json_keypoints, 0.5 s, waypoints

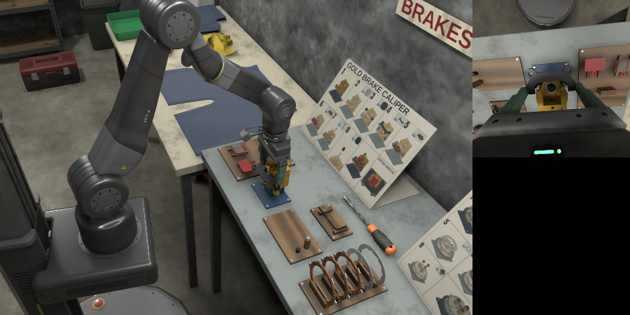R 533 86 107, 1 0 -100, -17 99 0, 99. Base. Camera 196 -799 970, 19 73 -66, 97 -23 2
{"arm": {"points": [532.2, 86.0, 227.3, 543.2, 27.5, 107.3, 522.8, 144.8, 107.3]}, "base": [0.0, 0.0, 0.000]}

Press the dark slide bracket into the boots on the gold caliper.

{"arm": {"points": [532.6, 85.5, 201.6, 542.0, 31.9, 81.6, 523.3, 139.5, 81.7]}}
